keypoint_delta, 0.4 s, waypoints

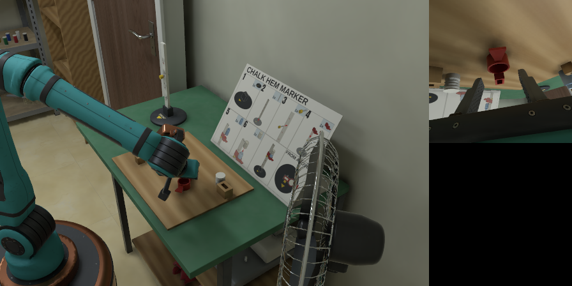R -91 756 937, 9 76 64, -99 0 15, 61. Camera 1611, 0 56 83, 100 0 0

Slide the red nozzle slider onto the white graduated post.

R500529499
